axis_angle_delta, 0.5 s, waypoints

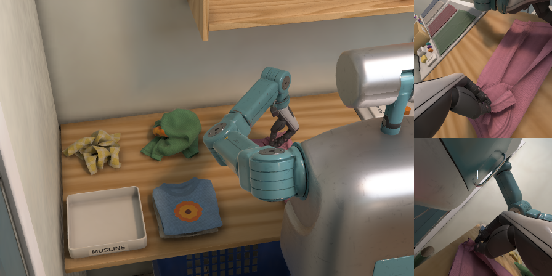R 256 67 38, -14 61 -78, -16 76 63, 0, tips 16 38 124, 22 51 126, 4 46 124. L 520 78 55, 1 43 -90, 1 90 43, 0, tips 15 -41 124, 22 -52 126, 4 -50 125. Base. Camera -805 561 1234, 75 -16 -64, -20 -98 1

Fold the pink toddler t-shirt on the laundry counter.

right position: 0.1 -0.5 -0.7; rotation: 0.99 0.17 0.00 3.2; thumb: 0.4 3.3 -1.7; index: -0.3 -2.5 -1.3; middle: 0.1 -0.9 -0.5
left position: 0.3 -1.4 -1.8; rotation: 0.63 0.01 -0.78 4.3; gripper: 0.0; thumb: 0.5 -3.2 -1.7; index: -0.4 2.3 -1.2; middle: 0.1 1.0 -0.6
base: 0.0 0.0 0.0
